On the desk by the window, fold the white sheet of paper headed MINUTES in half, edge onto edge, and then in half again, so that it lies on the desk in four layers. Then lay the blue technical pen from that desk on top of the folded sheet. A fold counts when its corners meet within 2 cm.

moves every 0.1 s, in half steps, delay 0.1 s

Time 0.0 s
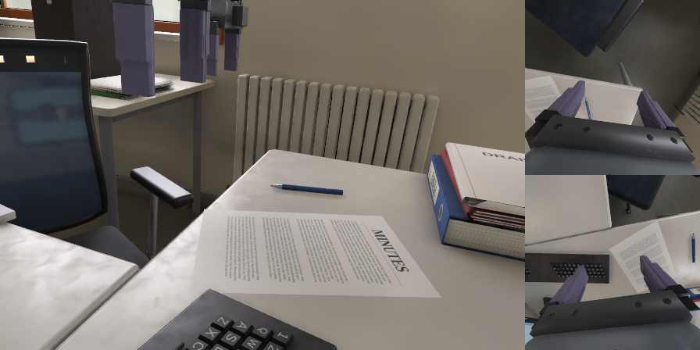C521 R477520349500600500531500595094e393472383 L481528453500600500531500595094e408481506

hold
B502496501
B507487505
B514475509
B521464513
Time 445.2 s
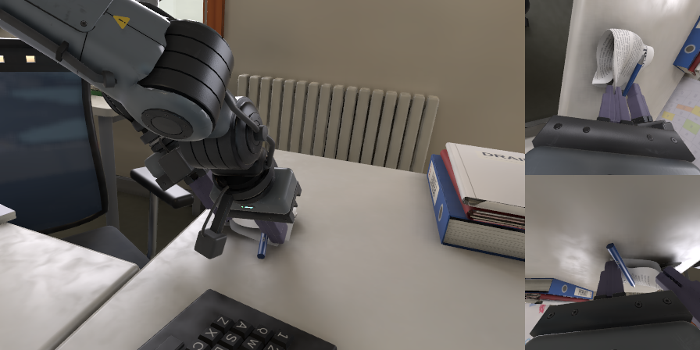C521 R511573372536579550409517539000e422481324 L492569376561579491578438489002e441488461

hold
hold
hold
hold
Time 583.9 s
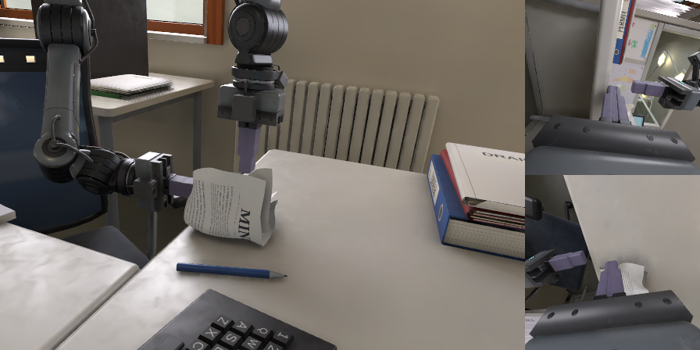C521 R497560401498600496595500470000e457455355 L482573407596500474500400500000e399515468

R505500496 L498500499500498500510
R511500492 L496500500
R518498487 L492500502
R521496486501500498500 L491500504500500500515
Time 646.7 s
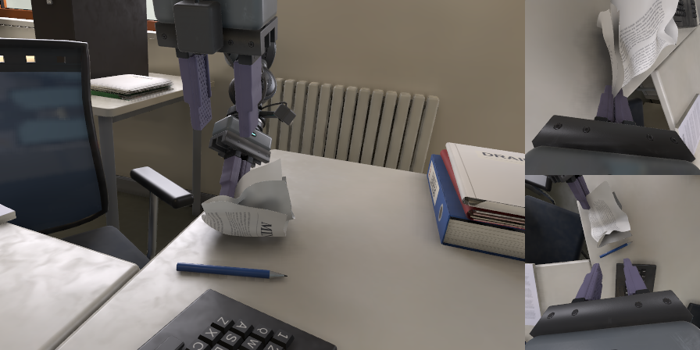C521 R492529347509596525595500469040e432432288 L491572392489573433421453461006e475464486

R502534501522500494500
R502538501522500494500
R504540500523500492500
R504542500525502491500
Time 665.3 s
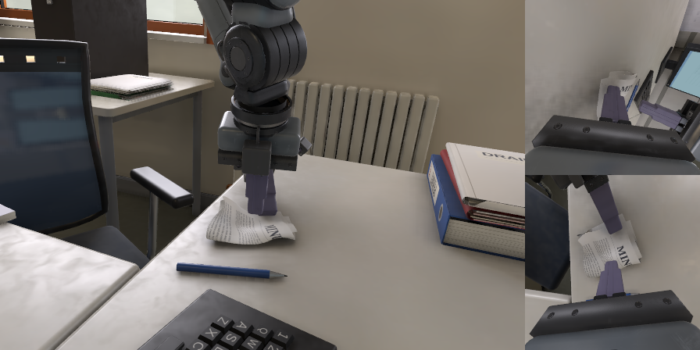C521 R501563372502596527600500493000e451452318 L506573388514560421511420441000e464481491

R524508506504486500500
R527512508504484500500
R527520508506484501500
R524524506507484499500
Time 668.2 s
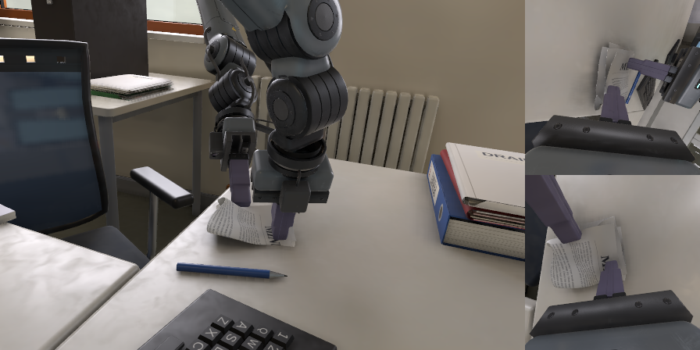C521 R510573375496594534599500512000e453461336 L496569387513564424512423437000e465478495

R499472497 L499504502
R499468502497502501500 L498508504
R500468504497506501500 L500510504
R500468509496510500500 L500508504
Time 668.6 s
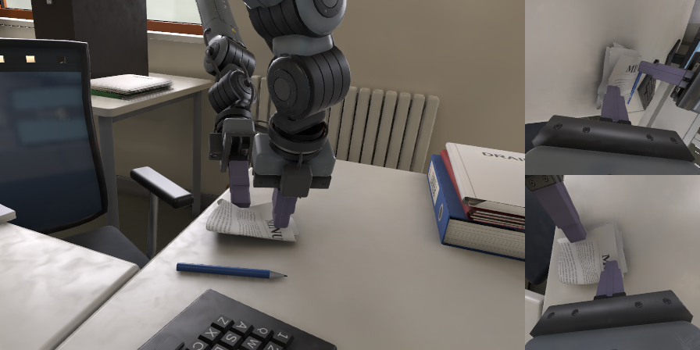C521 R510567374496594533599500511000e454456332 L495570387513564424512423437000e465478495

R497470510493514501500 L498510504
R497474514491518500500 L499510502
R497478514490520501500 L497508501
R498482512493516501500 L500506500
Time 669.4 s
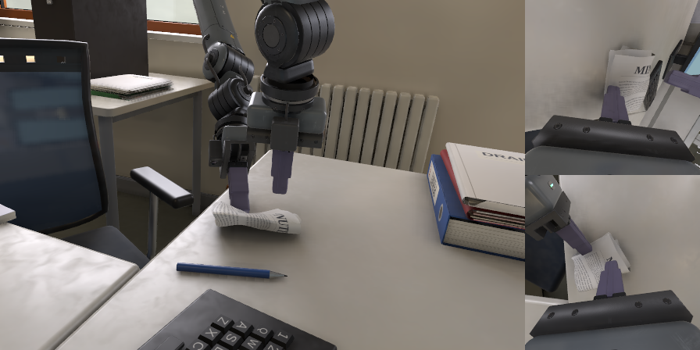C521 R509558379502597524600500491000e455449328 L495573388513564424512423437000e464479495

hold
R497502494500508500510
R491502486500516500508
R485500481498524499500
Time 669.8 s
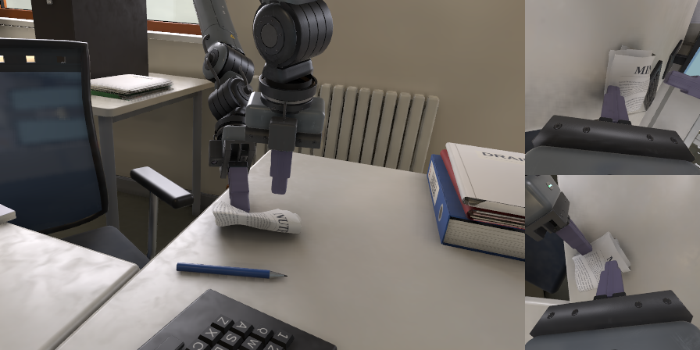C521 R509558378503597524599500487000e455449327 L495573388513564424512423437000e464479495

R485500478498530499510
R484500475500534500500
R481500472501536498500
R481500472501538498507
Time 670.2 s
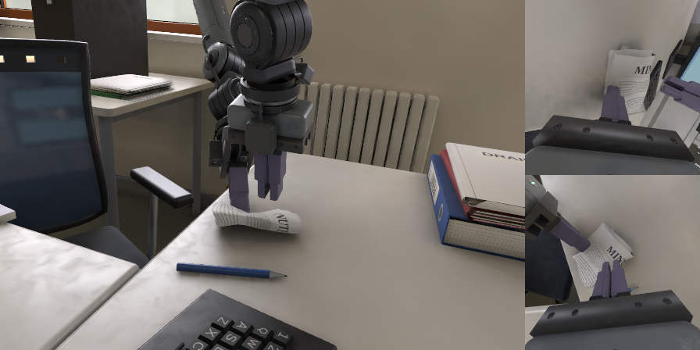C521 R506558373509597522593499464006e451450319 L495573388513564424512423437000e464479495

R480502473503538499507
R480500473503536499500
R480500473504536497503
R481502476504538497500
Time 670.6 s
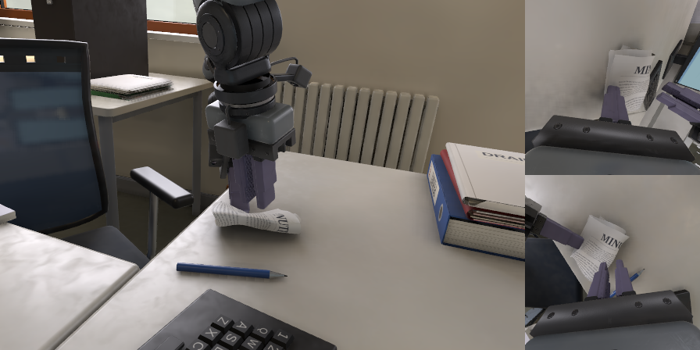C521 R501558367516597520579499439018e446452309 L495573388513564424512423437000e464480495

R481502476504538497503
R483500477504536497500
R480504478505536498500
R482506479504538497500
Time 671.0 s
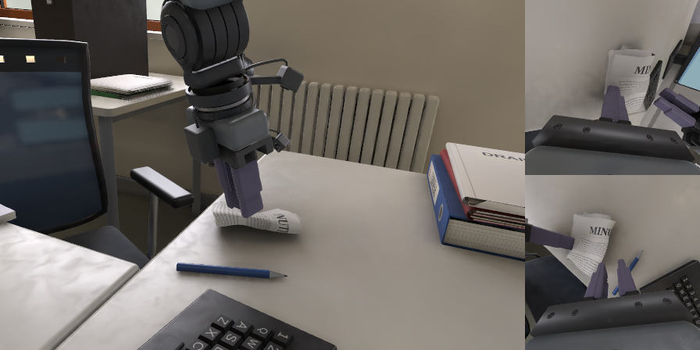C521 R497558362523596517559500419021e440454301 L495573388513564424512423437000e464479495

R482510479504538497504
R482512479502536496500
R482516479501536498500
R481518481501538498500
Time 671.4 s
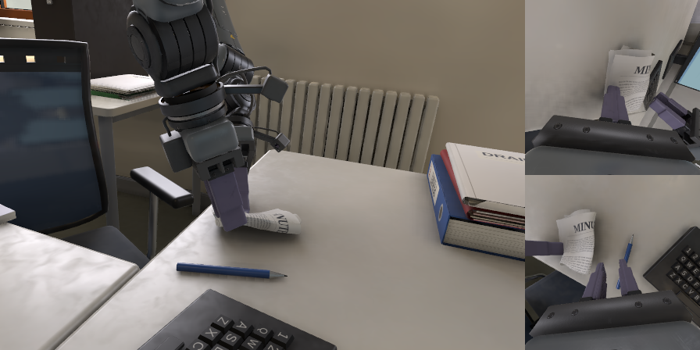C521 R493560357530595511534501406025e434458296 L495573388513564424512423437000e464479495

R480520482499538497504
R482520483497536496500
R485520485498532495500
R488516489500526496500
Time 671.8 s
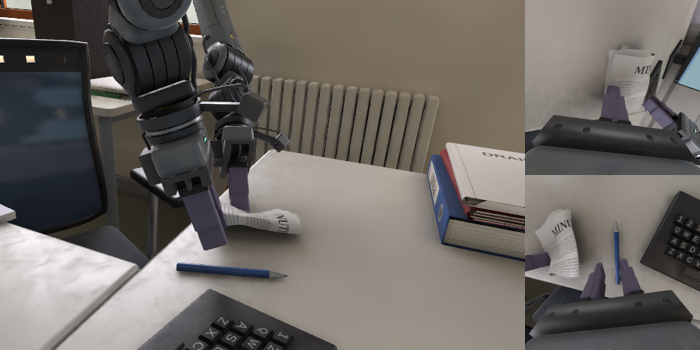C521 R489565353534594502506500400029e431462295 L495573388513564424512423437000e464479495

R490512490499518497500
R496506495500510500500
hold
hold
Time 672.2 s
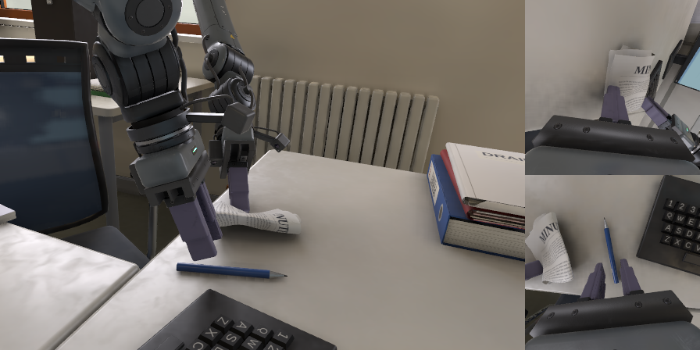C521 R488567351535594498494500400029e429465295 L495573388513564424512423437000e464479495

hold
R500510500
R500522500
R498528499
R498526499
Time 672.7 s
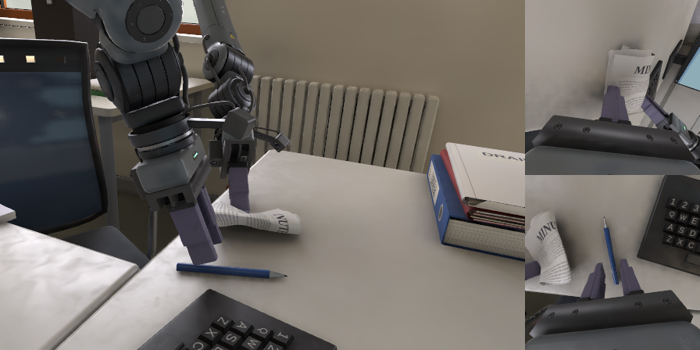C521 R488569351535594498494500400029e429466296 L495573388513564424512423437000e464480495

R498520499
R500512500500502500500
R500506500
hold
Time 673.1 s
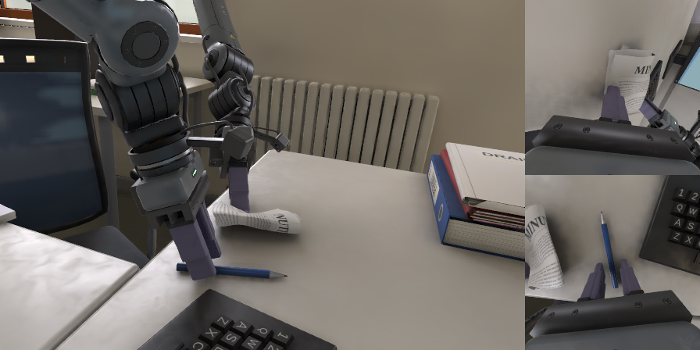C521 R488574351535594497493500400029e429468297 L495573388513564424512423437000e464479495

hold
R500500500500500500478
hold
hold
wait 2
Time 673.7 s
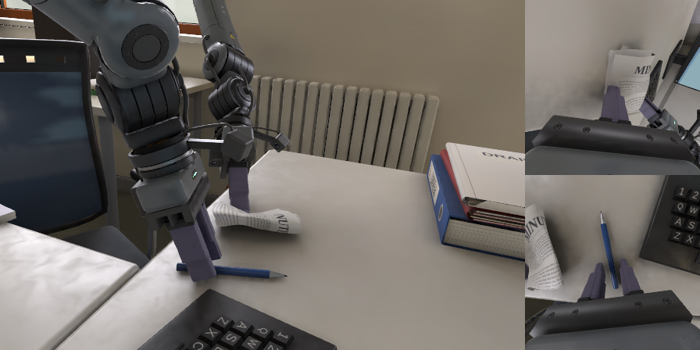C521 R488574351535594497493500400022e429468297 L495573388513564424512423437000e464480495

hold
hold
R500500500500500500497
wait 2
R500492500
R500482500
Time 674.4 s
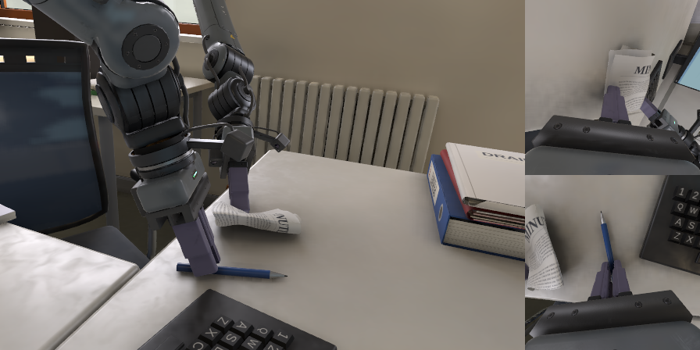C521 R488574351535594497493500400009e429468297 L495573388513564424512423437000e464480495

R501474503500496500500
R500470504500494500500
R502470505500494500500
R503472506500492500500
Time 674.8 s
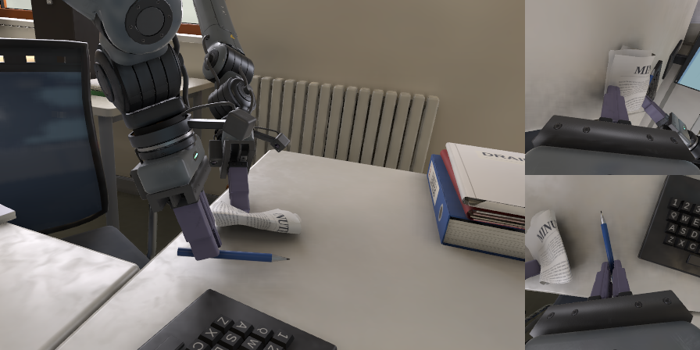C521 R488568352535594498496500400009e429466295 L495573388513564424512423437000e464480495

R505474512500486500500
R507476520499480502500
R509480525499476502500
R512480532501472503500
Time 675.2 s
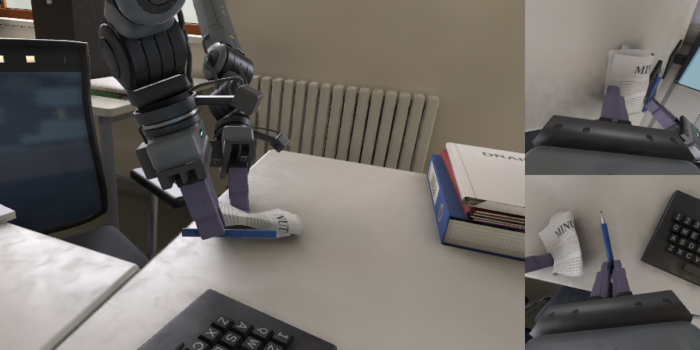C521 R489562355534594502508499400009e430463295 L495573388513564424512423437000e464480495

R511486531500472504500e523482512
R512490532498472504500
R512496532499472502500
R512498532501472503500
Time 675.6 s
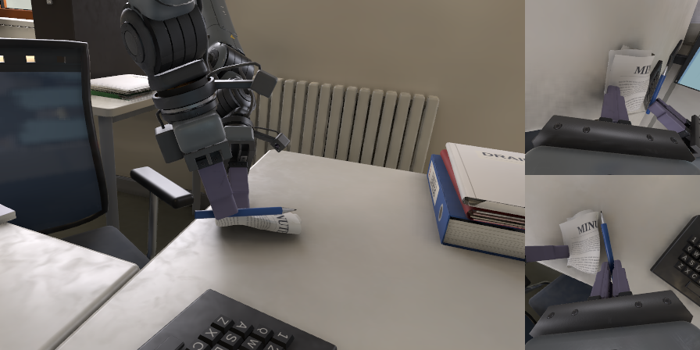C521 R492559362531595509530499404009e435459298 L495573388513564424512423437000e464480495

R511502531501472503500
R512502532499472502500
R512504532499474502500
R512504532499474502500
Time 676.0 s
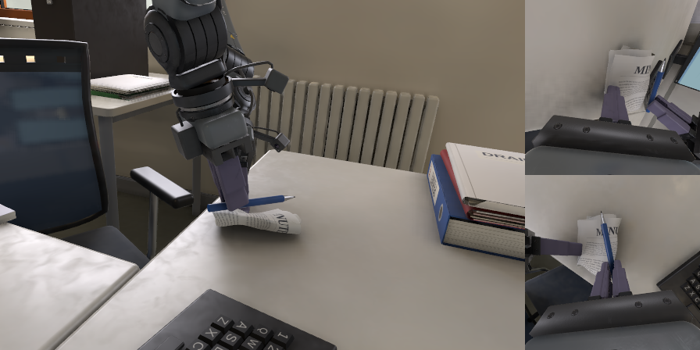C521 R495560369527595515549500413009e439459302 L495573388513564424512423437000e464480495

R512506529499478502500
R512506529499480502500
R508512527498484504500
R506516523498488504500
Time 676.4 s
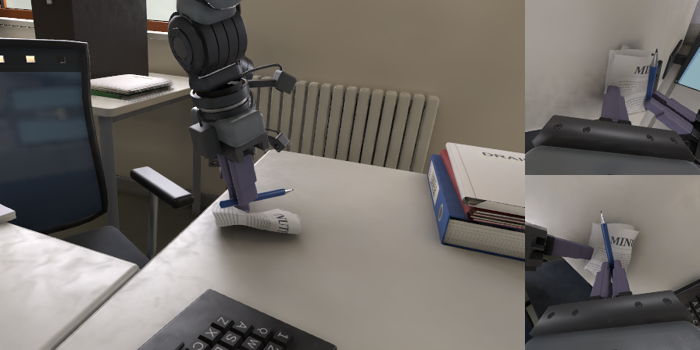C521 R497561375523596518563500422009e443459308 L495573388513564424512423437000e464480495

R504516518497490501500
R503512511
R502508505500498500500
R501502503
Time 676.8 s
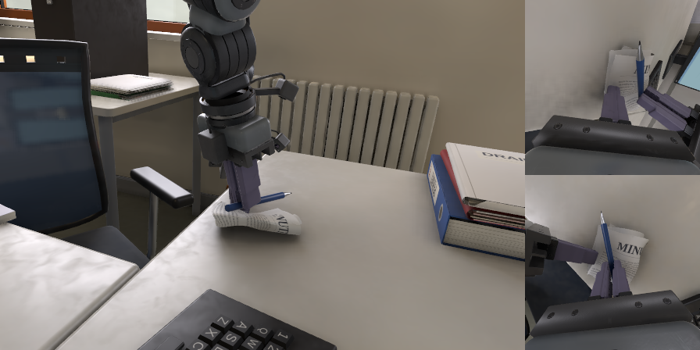C521 R498564379520596518567499426009e446460314 L495573388513564424512423437000e464480495

hold
hold
R500502500
R500504500
R500508500
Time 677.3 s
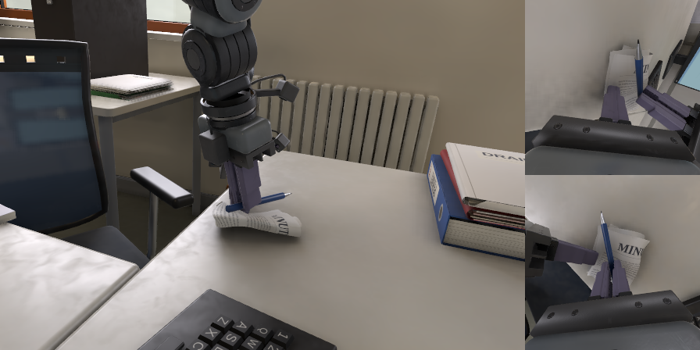C521 R499565379520596518568500426009e446460314 L495573388513564424512423437000e464480495

R500510500
R500510500
R500510500501500498500 L500500500
R500510500 L500496500
